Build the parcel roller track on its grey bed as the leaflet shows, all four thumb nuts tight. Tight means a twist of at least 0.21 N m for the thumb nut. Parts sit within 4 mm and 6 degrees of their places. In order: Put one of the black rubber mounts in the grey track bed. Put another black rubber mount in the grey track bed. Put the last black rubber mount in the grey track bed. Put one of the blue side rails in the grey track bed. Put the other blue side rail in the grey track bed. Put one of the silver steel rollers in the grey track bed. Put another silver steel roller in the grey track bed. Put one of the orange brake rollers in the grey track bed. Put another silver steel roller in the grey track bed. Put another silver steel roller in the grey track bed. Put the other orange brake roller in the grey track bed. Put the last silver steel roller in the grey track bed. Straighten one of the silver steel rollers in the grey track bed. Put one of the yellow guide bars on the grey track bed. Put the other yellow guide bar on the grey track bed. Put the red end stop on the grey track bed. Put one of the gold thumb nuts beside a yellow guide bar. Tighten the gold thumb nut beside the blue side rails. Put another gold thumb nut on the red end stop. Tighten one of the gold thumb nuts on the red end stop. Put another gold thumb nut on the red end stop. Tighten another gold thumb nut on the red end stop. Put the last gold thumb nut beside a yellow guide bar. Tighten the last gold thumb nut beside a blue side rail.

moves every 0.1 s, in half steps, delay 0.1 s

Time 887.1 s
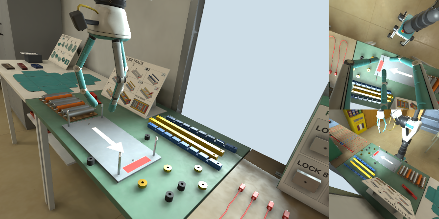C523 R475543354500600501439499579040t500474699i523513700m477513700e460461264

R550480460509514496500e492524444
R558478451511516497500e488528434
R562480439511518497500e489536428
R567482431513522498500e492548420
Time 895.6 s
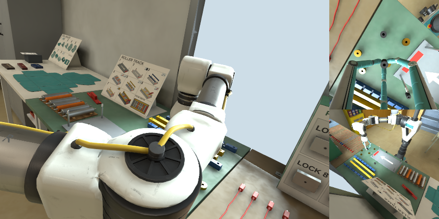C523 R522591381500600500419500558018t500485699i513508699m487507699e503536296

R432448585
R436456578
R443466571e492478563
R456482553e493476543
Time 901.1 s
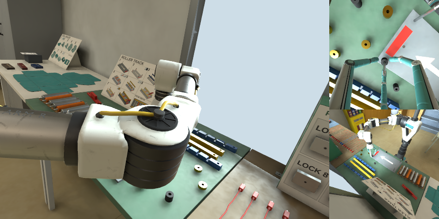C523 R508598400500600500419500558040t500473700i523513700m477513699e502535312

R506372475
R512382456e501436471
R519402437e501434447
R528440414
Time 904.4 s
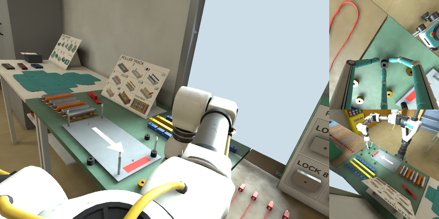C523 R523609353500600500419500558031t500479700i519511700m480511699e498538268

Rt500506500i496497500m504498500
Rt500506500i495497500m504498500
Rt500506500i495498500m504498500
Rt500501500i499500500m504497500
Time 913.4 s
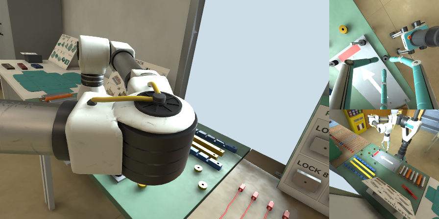C523 R456594380500600500403501524040t500474699i523513700m477513699e502531306

hold
hold
hold
hold
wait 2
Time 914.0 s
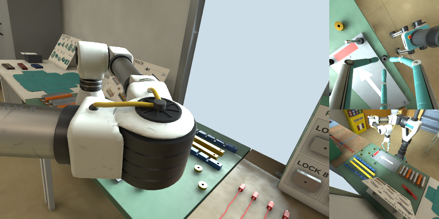C523 R455596380500600500403500523040t500474699i523513700m477513699e503532306

R497516501
R496532502
R496540502
R497536501
R497530501
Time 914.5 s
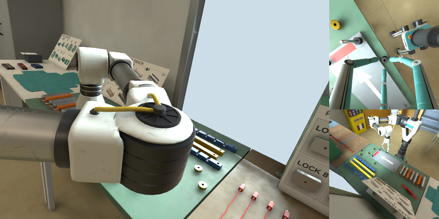C523 R455601380500600500403500523040t500474699i523513700m477513699e502536306

R496528500
R497526501
R497526501
R498516499
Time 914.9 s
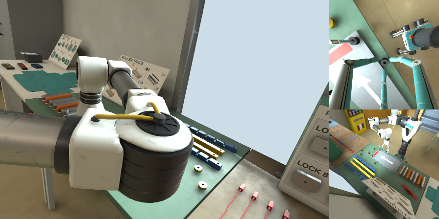C523 R455606380500600500403500523040t500474699i523513700m477513699e502538305

hold
hold
Rt500503500i497499500m502498500
Rt500505500i496497500m504497500
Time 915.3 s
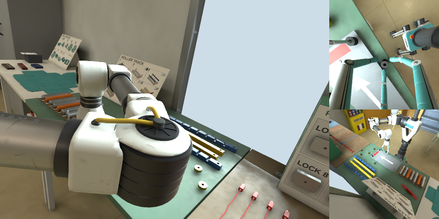C523 R455608380500600500403500523039t500474699i522513700m478513699e502539305

Ri496497500
Rt500505500i496497500m504498500
Rt500505500i495498500m504498500
Rt500505500i495498500m504498500
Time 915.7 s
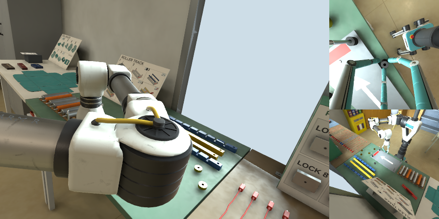C523 R455608380500600500403500523026t500481699i517509700m483510699e502539305

Rt500505500i496498500m504498500
Rt500505500i496497500m504498500
Rt500501500i499499500m501500500
Rt500504499i494496498m506497498
Rt500508496i488494495m511493495
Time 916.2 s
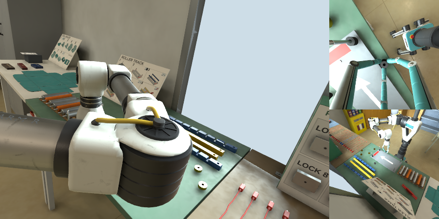C523 R455608380500600500403500523020t500484700i514508700m485509700e502539305

Rt500511496i485492494m515491494
hold
Rm514492495
Rt500509497
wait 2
R496480502
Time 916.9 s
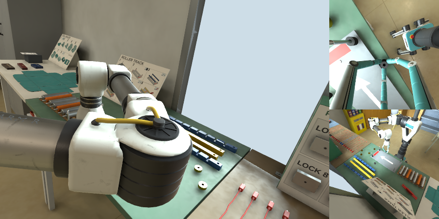C523 R455608380500600500403500523018t500486699i513507699m485508699e502539305

R491462507
R478450522
R459450541
R439450566e484470593
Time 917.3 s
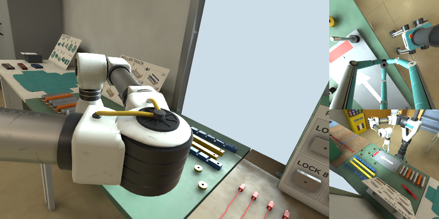C523 R453601383500600501403500523018t500486699i513507699m485508699e502536311

R424450583
R414452593
R410454595
R410458595500500500500
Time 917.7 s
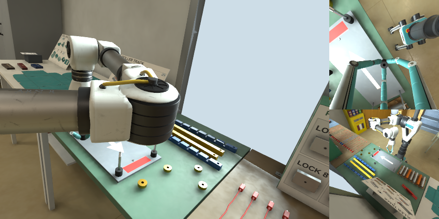C523 R439593399500600500403500523018t500486699i513507699m485508699e496530333

R410460595
R410464595i486494495
R412466596
R416472589
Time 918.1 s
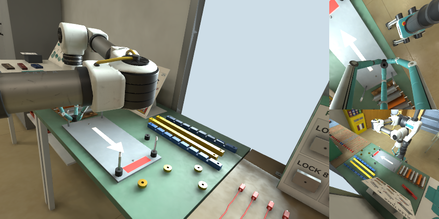C523 R424586417500600499403500523018t500486698i513508699m485508699e484525354

R424478580
R441490563
R458498542
R477502523
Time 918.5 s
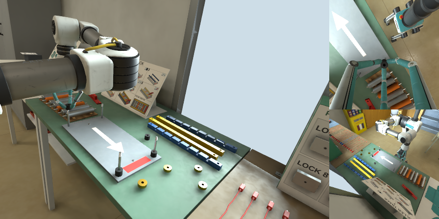C523 R413584430500600499403501523018t500486698i513508699m485508699e474523367

hold
hold
hold
hold
hold
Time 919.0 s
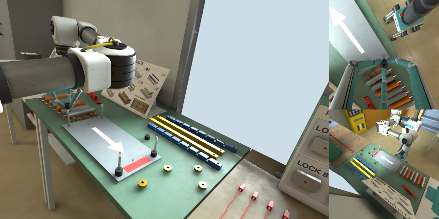C523 R412584431500600500403500523018t500486698i513508699m485508699e473523367

hold
Rm515493495
R497500501
R498504499
R498506499
R498508499
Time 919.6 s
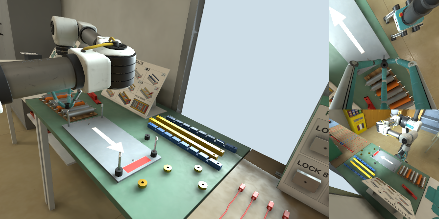C523 R412585431500600500403500523018t500486698i513508699m486509699e473523367

R498510499
R498510499
R497510501
R497510501
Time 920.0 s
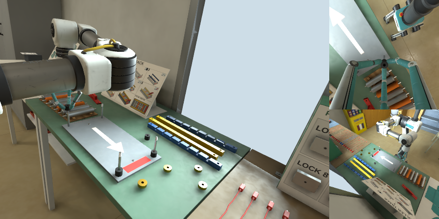C523 R412587431500600500403500523018t500486698i513508699m486509699e473525367

R496510500
R496506500
hold
hold
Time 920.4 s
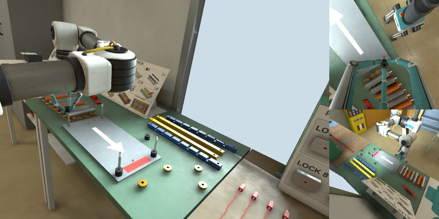C523 R412588431500600500403500523018t500486698i513508699m486509699e473525367

R497518501t500508498m515492494
R497538501
R497558501
R498564499
